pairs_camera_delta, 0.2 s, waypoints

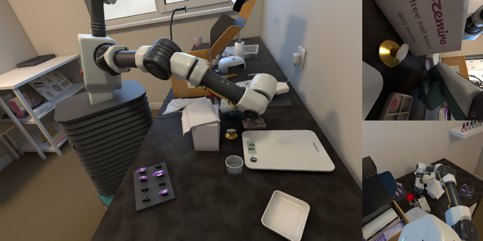R 208 -18 777, 34 36 87, -92 -8 39, 0, tips 17 39 106, 19 51 108, 7 44 66, -10 42 59, -22 41 53. Base. Camera 1195, -16 -82 -55

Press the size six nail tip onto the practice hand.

position x=-1 y=+1 z=+0 rotation rx=+0.0 ry=-0.1 rz=+0.1 thumb thumb_x=+0 thumb_y=+2 thumb_z=-1 index index_x=+0 index_y=-2 index_z=-1 middle middle_x=+0 middle_y=+0 middle_z=+1 ring ring_x=+0 ring_y=-1 ring_z=+1 little little_x=+1 little_y=+0 little_z=+1 | base forward=+0 left=+0 turn_left=+0.0
